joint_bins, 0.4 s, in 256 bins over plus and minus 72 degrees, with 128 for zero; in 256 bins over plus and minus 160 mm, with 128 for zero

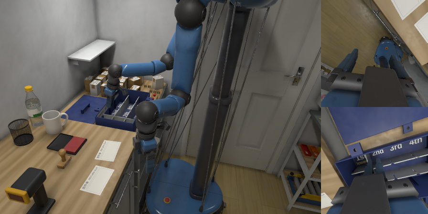R joints -40 19 76 -9 -86 46, 490 82 937, 21 -2 -98, -12 -99 0, 12. L joints 75 -6 119 0 -113 -40, 160 510 1000, 0 0 -100, 56 -83 0, 94. Torso joints 834. Base. Camera 11 1117 1639, 14 -83 -53, -98 -21 6

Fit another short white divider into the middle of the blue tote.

149 126 135 127 122 144 32 128 128 128 128 128 128 255 128 128 128 128
